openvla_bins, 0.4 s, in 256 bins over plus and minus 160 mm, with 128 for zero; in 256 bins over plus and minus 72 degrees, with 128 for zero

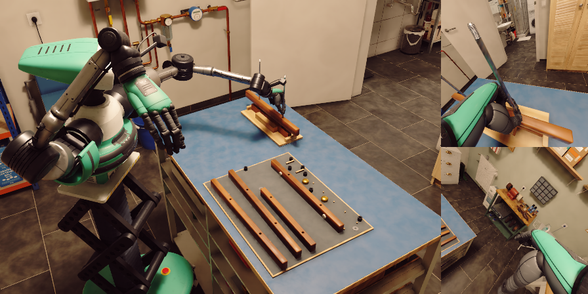R -128 -27 908, 4 81 59, 70 40 -60, 96, tips 15 -12 123, 21 106 124, 4 106 125, -13 107 122, -28 104 102. L 282 -166 1847, 39 82 42, -40 56 -73, 4, tips 15 -33 124, 16 -59 126, 7 -45 64, -10 -42 58, -22 -41 52. Base. Camera 1096, -5 -81 -58

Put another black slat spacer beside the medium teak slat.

128 128 128 128 128 128 255 128 128 128 128 128 128 128 128 128 128 128 128 128 128 128 129 137 134 128 128 128 2 128 128 128 128 128 128 128 128 128 128 128 128 128 128 128 128 128 128
